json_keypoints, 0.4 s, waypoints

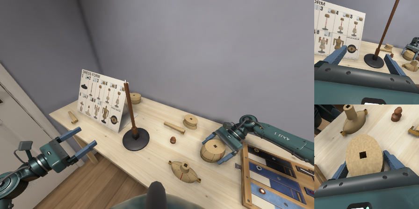R 398 -266 26, -24 69 -68, 94 33 0, 94. L 393 291 153, 82 -57 -4, -57 -82 0, 110. Base. Camera 116 -1 525, 80 0 -60, -1 -100 0
{"right": {"points": [426.7, -349.1, 107.1, 343.7, -284.8, 25.6, 451.3, -247.2, 25.4]}, "left": {"points": [295.1, 359.8, 157.8, 356.0, 237.7, 152.6, 430.6, 344.1, 152.4]}, "base": [0.0, 0.0, 0.000]}

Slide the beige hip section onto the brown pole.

{"right": {"points": [427.2, -348.5, 107.5, 347.5, -283.4, 26.2, 447.5, -248.5, 25.1]}, "left": {"points": [295.6, 360.6, 158.6, 355.7, 238.1, 153.9, 431.0, 344.1, 153.1]}}
